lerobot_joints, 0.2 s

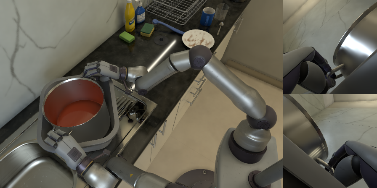R joints 1 50 88 -30 -61 -4, 792 -192 171, 89 29 -36, 32 18 93, 0, tips 16 40 136, 23 56 136, 5 56 136, -12 56 134. L joints -8 52 88 -19 -60 -10, 790 101 177, 89 -30 -36, -32 17 -93, 0, tips 15 -43 135, 23 -57 137, 6 -58 137, -12 -56 134. Camera 399 343 905, 14 -57 -81, -97 -25 0
{"right_j1.pos": 1.3, "right_j2.pos": 50.2, "right_j3.pos": 87.9, "right_j4.pos": -29.6, "right_j5.pos": -60.7, "right_j6.pos": -3.5, "right_grip.pos": 0, "right_thumb_x.pos": 16.0, "right_thumb_y.pos": 40.4, "right_thumb_z.pos": 135.5, "right_index_x.pos": 22.8, "right_index_y.pos": 55.6, "right_index_z.pos": 135.8, "right_middle_x.pos": 5.5, "right_middle_y.pos": 56.0, "right_middle_z.pos": 135.7, "right_ring_x.pos": -12.2, "right_ring_y.pos": 55.8, "right_ring_z.pos": 134.1, "left_j1.pos": -8.1, "left_j2.pos": 52.3, "left_j3.pos": 87.8, "left_j4.pos": -19.1, "left_j5.pos": -60.1, "left_j6.pos": -10.0, "left_grip.pos": 0, "left_thumb_x.pos": 15.2, "left_thumb_y.pos": -42.7, "left_thumb_z.pos": 135.3, "left_index_x.pos": 22.9, "left_index_y.pos": -57.1, "left_index_z.pos": 136.9, "left_middle_x.pos": 5.5, "left_middle_y.pos": -57.6, "left_middle_z.pos": 137.2, "left_ring_x.pos": -12.2, "left_ring_y.pos": -56.4, "left_ring_z.pos": 133.9}

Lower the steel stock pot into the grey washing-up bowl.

{"right_j1.pos": 1.4, "right_j2.pos": 50.1, "right_j3.pos": 88.3, "right_j4.pos": -29.5, "right_j5.pos": -60.4, "right_j6.pos": -3.8, "right_grip.pos": 0, "right_thumb_x.pos": 15.4, "right_thumb_y.pos": 69.1, "right_thumb_z.pos": 122.6, "right_index_x.pos": 22.8, "right_index_y.pos": 51.5, "right_index_z.pos": 134.1, "right_middle_x.pos": 5.5, "right_middle_y.pos": 48.6, "right_middle_z.pos": 131.7, "right_ring_x.pos": -12.5, "right_ring_y.pos": 56.2, "right_ring_z.pos": 134.2, "left_j1.pos": -8.1, "left_j2.pos": 52.4, "left_j3.pos": 88.1, "left_j4.pos": -19.0, "left_j5.pos": -60.2, "left_j6.pos": -10.3, "left_grip.pos": 0, "left_thumb_x.pos": 16.8, "left_thumb_y.pos": -73.0, "left_thumb_z.pos": 120.4, "left_index_x.pos": 21.9, "left_index_y.pos": -48.1, "left_index_z.pos": 132.9, "left_middle_x.pos": 5.5, "left_middle_y.pos": -53.6, "left_middle_z.pos": 135.2, "left_ring_x.pos": -12.8, "left_ring_y.pos": -57.1, "left_ring_z.pos": 133.9}
